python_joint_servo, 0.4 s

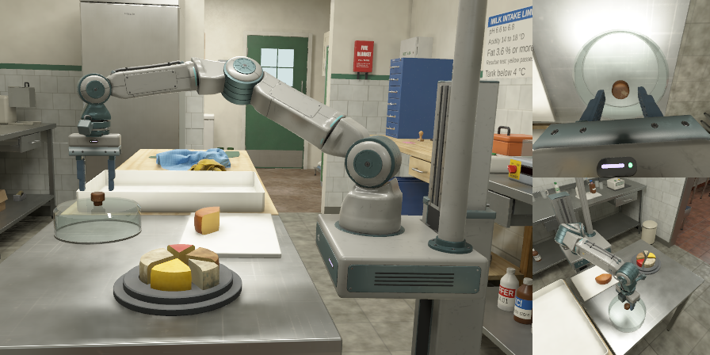R joints 27 59 58 62 -47 81 -76, 709 -16 114, 0 0 -100, 99 14 0, 54. Torso joints 519. Camera 356 1150 345, -4 -98 -17, -100 3 3
arm.servo_j([0.466, 1.030, 1.006, 1.075, -0.824, 1.411, -1.325])
arm.gripper.move(0.054)
torso.move(0.519)

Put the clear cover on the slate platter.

arm.servo_j([0.471, 1.043, 0.991, 1.111, -0.831, 1.368, -1.302])
